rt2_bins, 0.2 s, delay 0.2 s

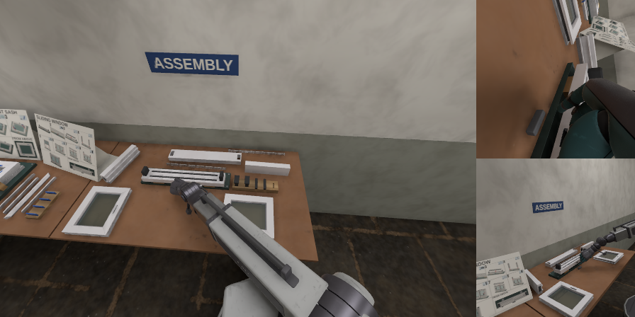R 529 498 54, 58 -6 -82, 10 100 0, 52, tips 15 -1 122, 16 96 121, 7 36 87, -9 31 79, -18 32 71. Base. Head 5 48. Camera 32 179 873, 67 6 -74, 9 -100 0

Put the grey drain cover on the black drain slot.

0 131 133 121 129 127 130 146 128 128 128 128 125 128 128 128 128 128 128 128 128 128 128 128 128 128 128 128
